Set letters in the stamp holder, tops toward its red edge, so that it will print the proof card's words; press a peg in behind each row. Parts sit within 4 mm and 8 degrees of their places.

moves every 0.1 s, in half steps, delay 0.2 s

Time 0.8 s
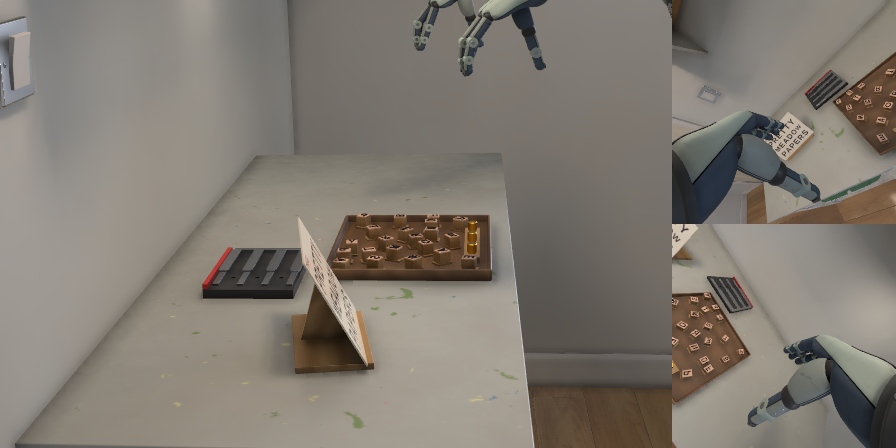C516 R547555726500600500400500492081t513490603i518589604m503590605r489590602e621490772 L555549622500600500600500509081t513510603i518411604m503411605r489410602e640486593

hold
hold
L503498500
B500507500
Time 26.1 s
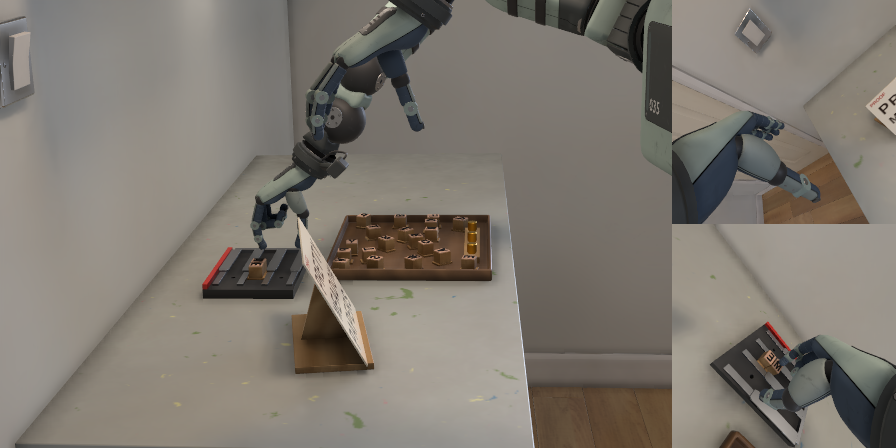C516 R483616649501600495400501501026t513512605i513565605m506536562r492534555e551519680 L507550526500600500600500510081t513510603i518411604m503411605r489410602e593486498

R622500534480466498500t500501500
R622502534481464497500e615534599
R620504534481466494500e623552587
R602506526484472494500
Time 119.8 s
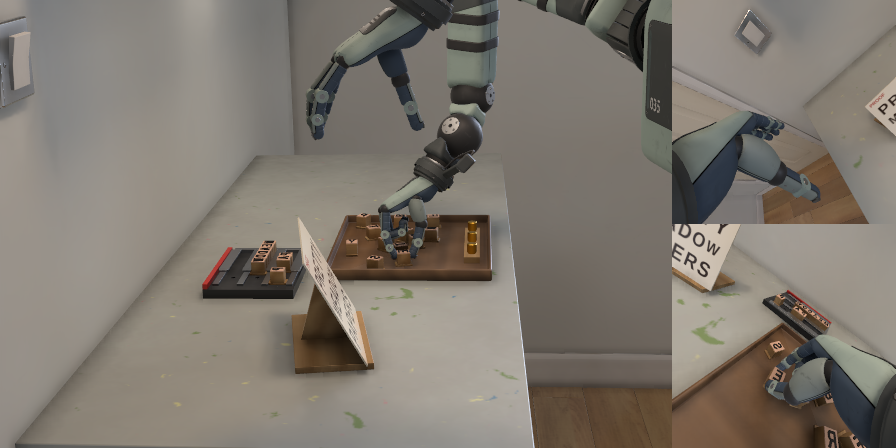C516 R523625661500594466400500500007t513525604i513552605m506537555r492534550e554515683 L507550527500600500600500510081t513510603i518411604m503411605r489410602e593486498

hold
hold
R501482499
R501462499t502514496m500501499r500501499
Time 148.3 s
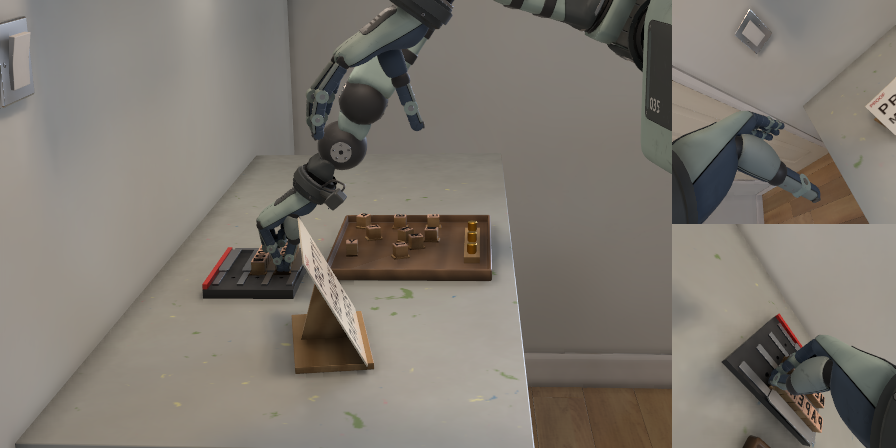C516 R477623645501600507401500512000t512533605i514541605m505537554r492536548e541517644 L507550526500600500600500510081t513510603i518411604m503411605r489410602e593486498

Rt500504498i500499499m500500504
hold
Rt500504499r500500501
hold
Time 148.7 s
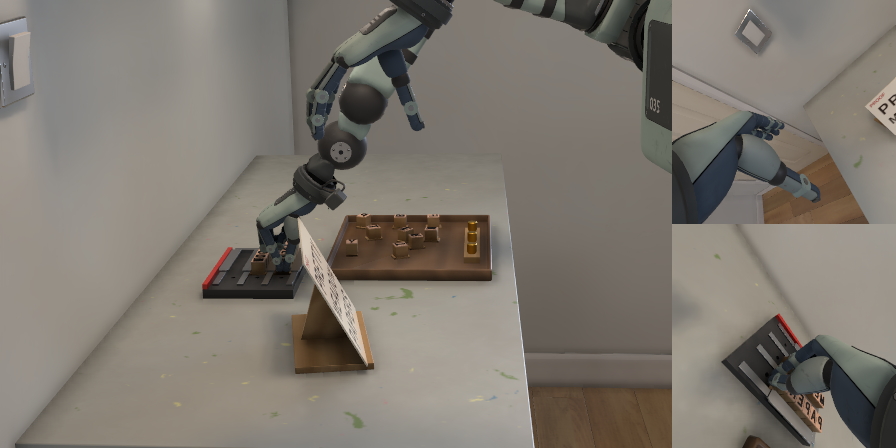C516 R477623645501600507401500512000t512533605i514542605m505537561r492534554e541517644 L507550526500600500600500510081t513510603i518411604m503411605r489410602e593486498

hold
Rt500503499i500501500
Rm500500501
Rr500500501
Rt500504499
hold
hold
hold
Rt500503499
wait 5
Rr500500499
hold
hold
Rm500500499
hold
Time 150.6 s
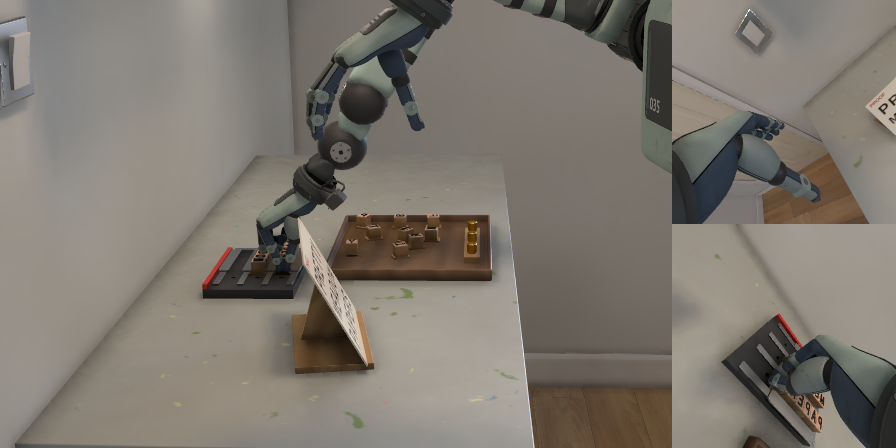C516 R477623645501600507401500512000t512533605i514542605m505537561r492534554e541517644 L507550526500600500600500510081t513510603i518411604m503411605r489410602e593486498

hold
R501496501
R501486501t500501499i500503501
R503474503t500494500i499510502m500500501r500500501
R506466505500504500500t500486500i498520502
R508464512500510500500t500485499i498519500
R516476533500526500500t500490499
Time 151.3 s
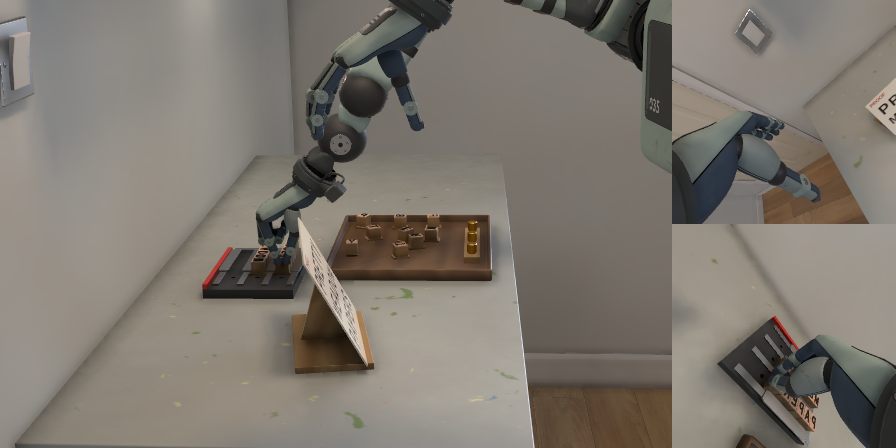C516 R477620646501600507401500513000t512530605i514546606m505537561r492534555e542514644 L507550526500600500600500510081t513510603i518411604m503411605r489410602e593486498

R528490559497548500500i500504498
R539498585497568500500t500499500
R546498605499582501500i500499499
R551498612499588501500
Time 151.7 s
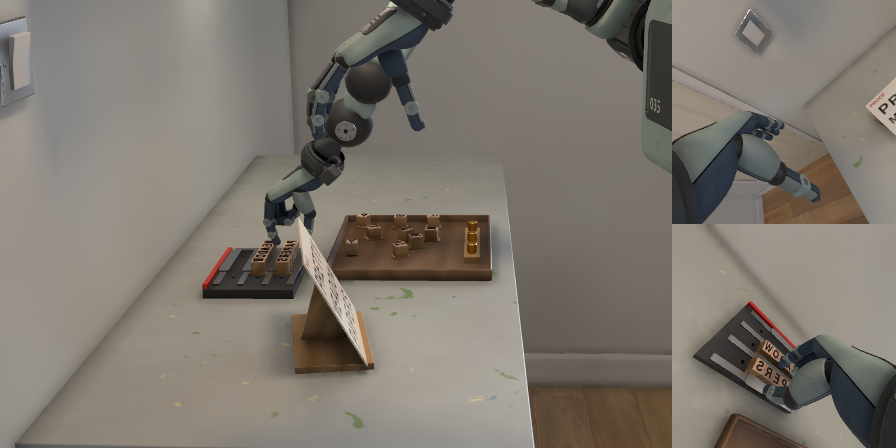C516 R482616655502600505408500538018t512518604i513561606m505537562r492534555e544510646 L508550526500600500600500510081t513510603i518411604m503411605r489410602e593486498

R552500610499588501500
R552500610499590501500
R551500612499590501500
R551502612500588503500t500501500i500499500
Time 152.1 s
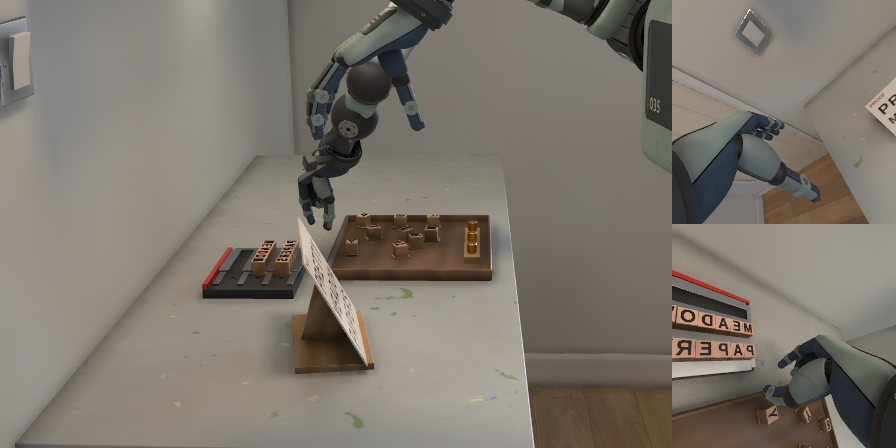C516 R492616678503600502449500586018t512518604i513560605m505537562r492534555e544511652 L508550526500600500600500510081t513510603i518411604m503411605r489410602e593486498

R551506609501588501500
R549510602501584501500
R544512592501576501500
R532508566501554501500
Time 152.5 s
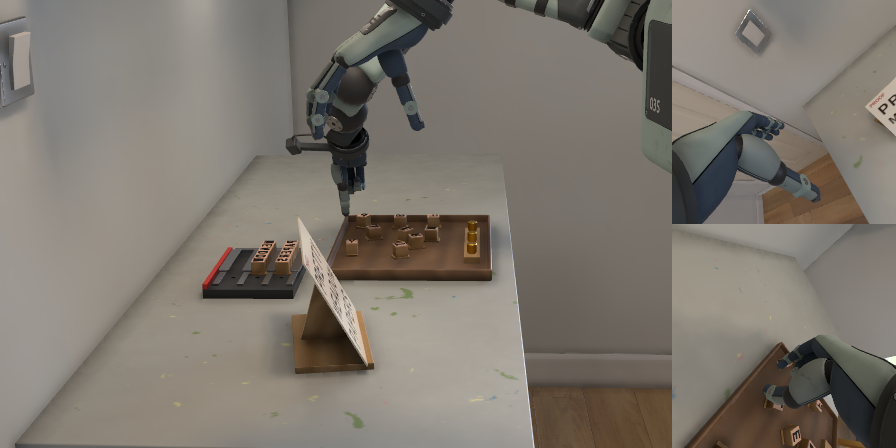C516 R503617702502600500514500599017t512519604i513560605m505537562r492534555e543517661 L508550527500600500600500510081t513510603i518411604m503411605r489410602e593486498

R519506539501530501500
R511502518501514501500
R507500507500508500500
R504498501
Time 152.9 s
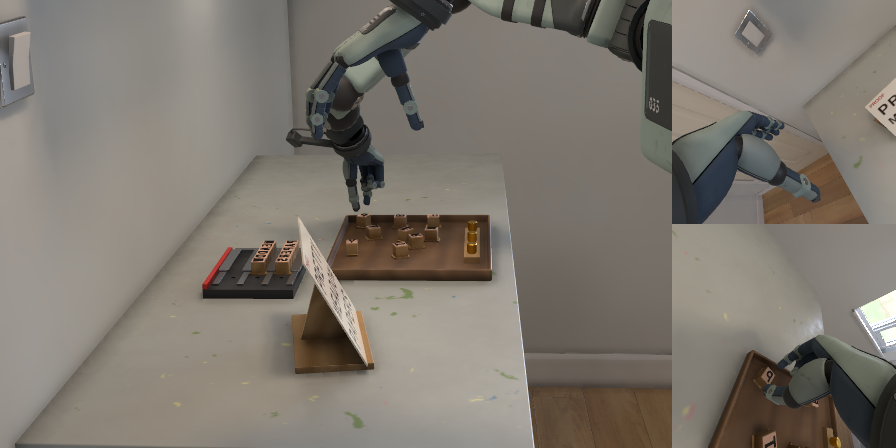C516 R509619714500600500547500588017t512519604i513560605m505537562r492534555e543526668 L507550527500600500600500510081t513510603i518411604m503411605r489410602e593486498

hold
hold
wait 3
R503498497
hold
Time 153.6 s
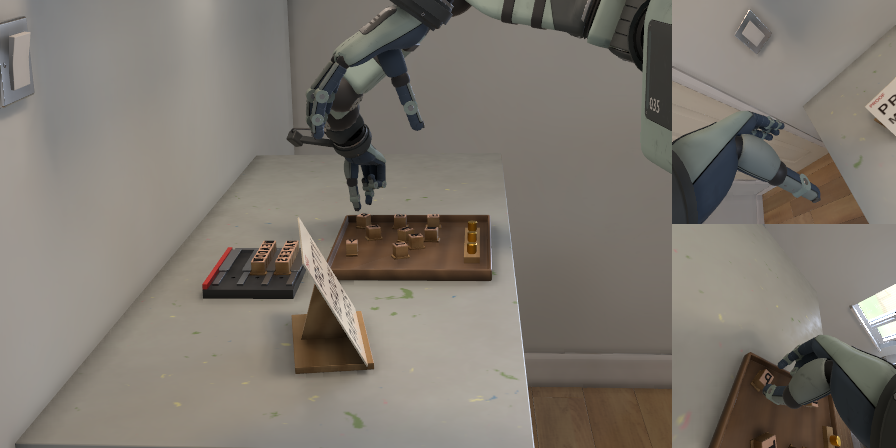C516 R509619715500600500549500587017t512519604i513560605m505537562r492534555e543527668 L507550527500600500600500510081t513510603i518411604m503411605r489410602e593486498

hold
hold
R504504498
R504512498
R504520498
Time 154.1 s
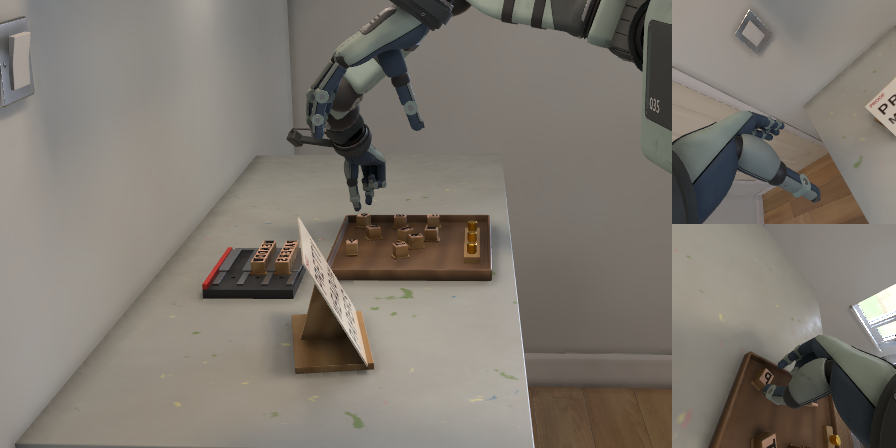C516 R509619714500600500549500587017t512519604i513560605m505537562r492534555e543527668 L507550527500600500600500510081t513510603i518411604m503411605r489410602e593486498

R503524500
R503522500
R503516500
R503508500
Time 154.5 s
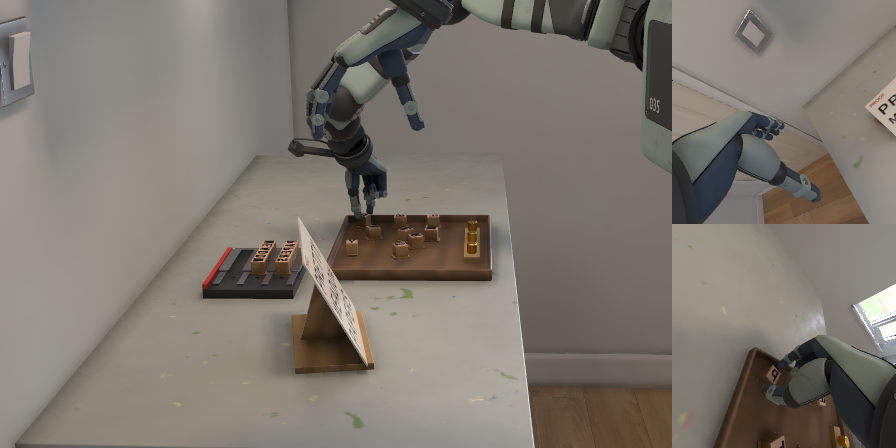C516 R510624715501600500549500587017t512519604i513560605m505537562r492534555e542530668 L507550527500600500600500510081t513510603i518411604m503411605r489410602e593486498

R501502499
hold
hold
Rt500501500i500499500
Rt500504500i500496500
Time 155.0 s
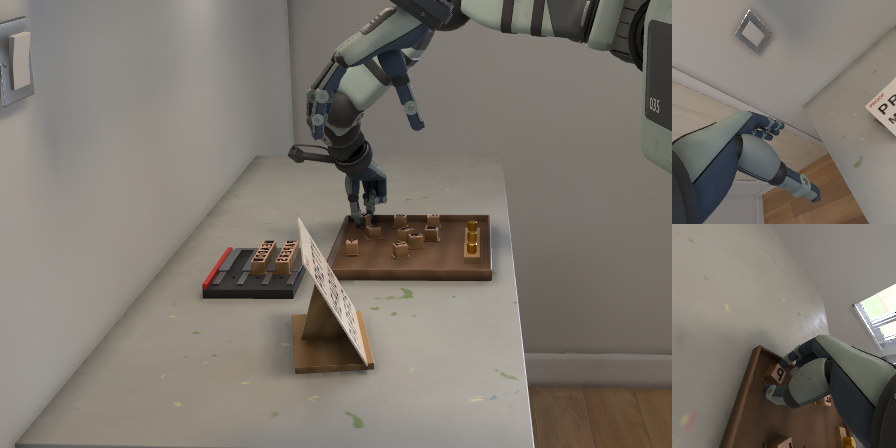C516 R510626714500600500549500587017t512519604i513560605m505537562r492534555e542532668 L507550527500600500600500510081t513510603i518411604m503411605r489410602e593486498

hold
Rt500504500i500495500
Rt500503500i500495500
Rt500503500i500495500
Rt500501500i500497500
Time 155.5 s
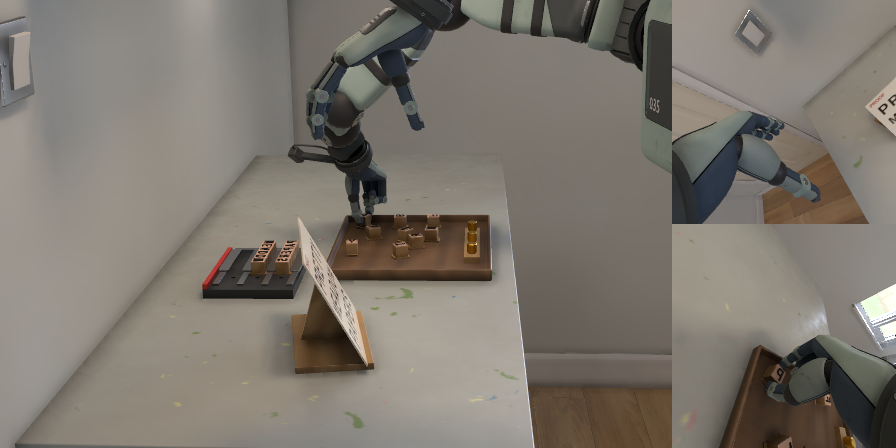C516 R510626714500600500549500587010t512523604i513555605m505537562r492534555e542532668 L507550527500600500600500510081t513510603i518411604m503411605r489410602e593486498

Rt501504499i501495498
Rt501510498i502490497m500500498r500500498
Rt501514496i502487495m500500497
Rr500500498
Rt501514496i502487496m500500497r500500498
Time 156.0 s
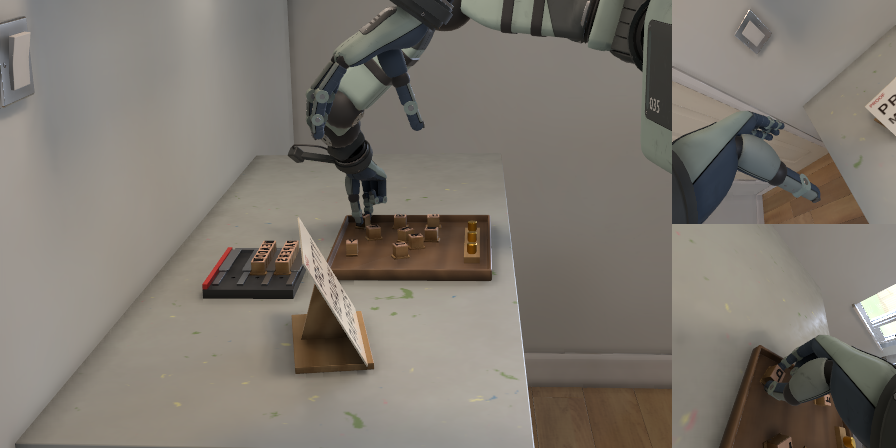C516 R510626714500600500549500587008t513524604i513552605m505537562r492534555e542532668 L507550527500600500600500510081t513510603i518411604m503411605r489410602e593486498

Rr500500498
Rm500500497r500500498
Rr500500498
R504496498
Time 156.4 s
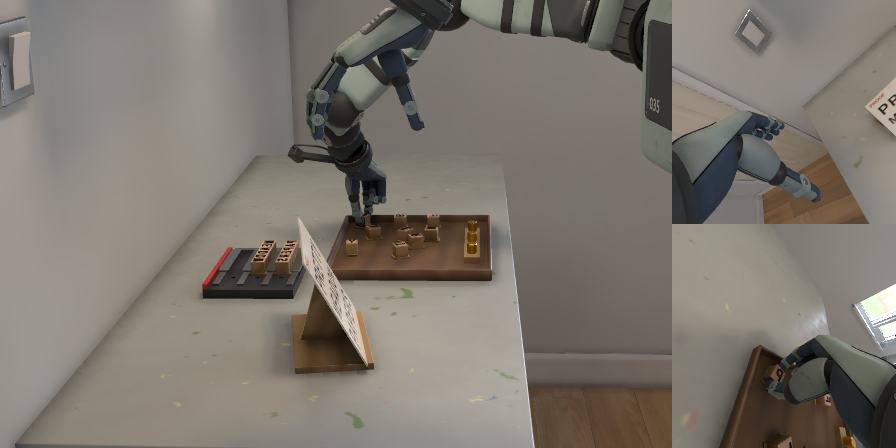C516 R510626714500600500549500587007t512525604i514552605m506537558r492534552e542532668 L507550527500600500600500510081t513510603i518411604m503411605r489410602e593486498

R503480500m500500498r500500498
R501462499501498501500
R501450496501496501500t502514496m500500498r500500498
R495448488500490500500
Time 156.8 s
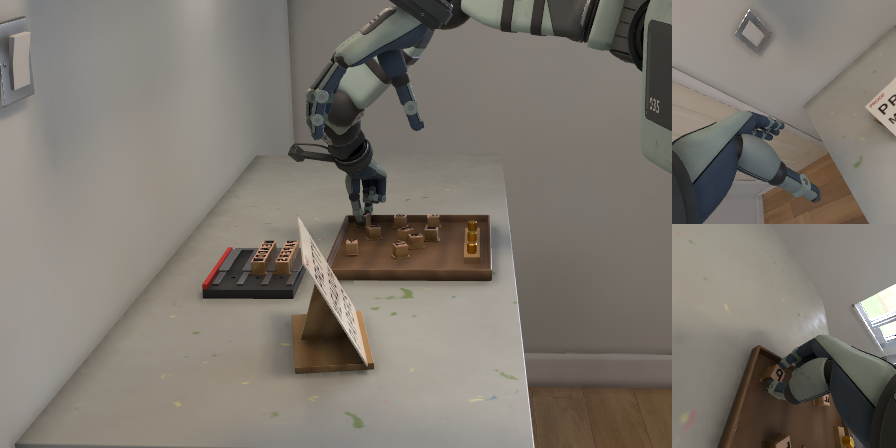C516 R510624714500600500549500587007t512525604i514552605m506537556r492534550e542531668 L507550527500600500600500510081t513510603i518411604m503411605r489410602e593486498

R478464464500472500500
R459484437500452500500m500501499r500501499
R441496410499434499500
R428498394499420499500
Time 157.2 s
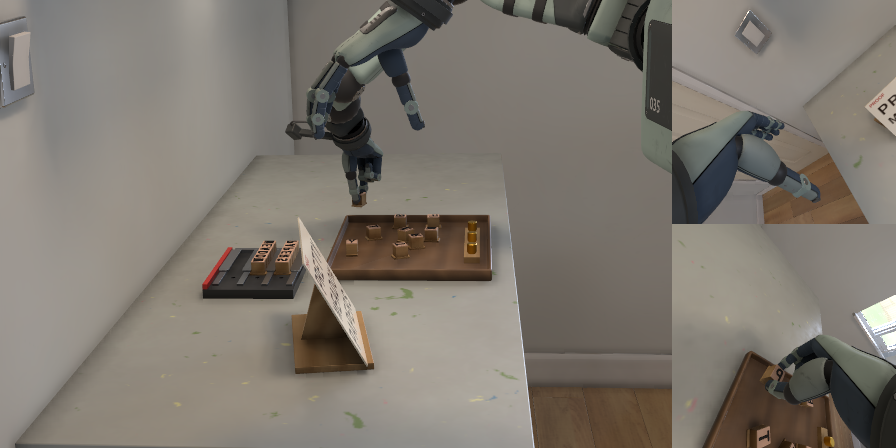C516 R506615709500600500535500594007t513525604i514552605m506537554r492534548e543520664 L508549527500600500600500510081t513510603i518411604m503411605r489410602e593486498

R425498386500412500500
R425498386500412500500r499501499
R425498386500412500500
R424500387499412501500
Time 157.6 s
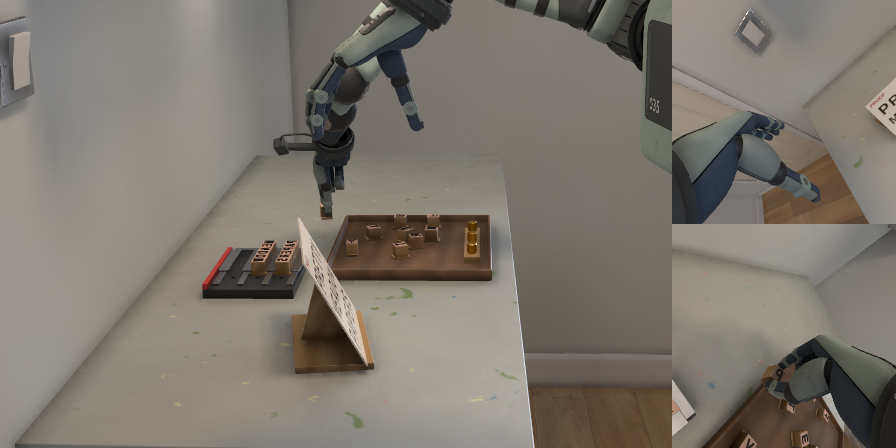C516 R490615687501600500476500597008t513525604i514552605m506538553r492535548e542516653 L507550526500600500600500510081t513510603i518411604m503411605r489410602e593486498

R422502389499412501500
R424502390500412500500
R428504394500416500500
R433506403499426501500
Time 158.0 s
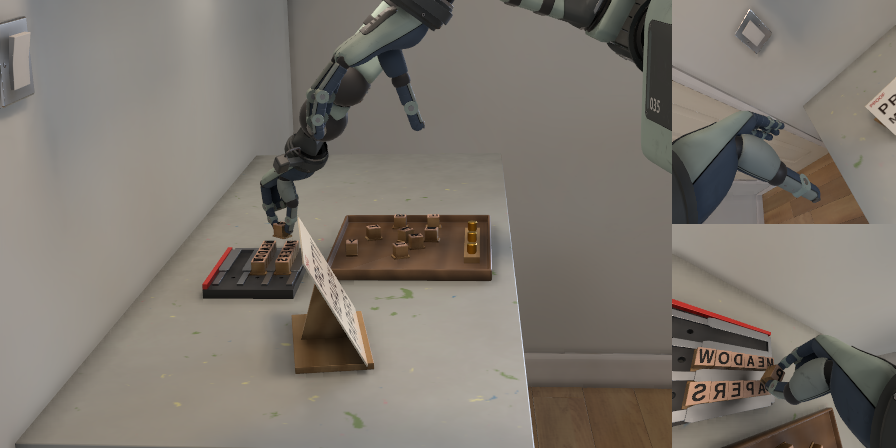C516 R473615662502600502421500562008t513525604i514552605m506538553r491536547e541517645 L508550526500600500600500510081t513510603i518411604m503411605r489410602e593486498

R453506432499446501500
R474502461497468500500
R488500484497484500500
R497500495500492500500
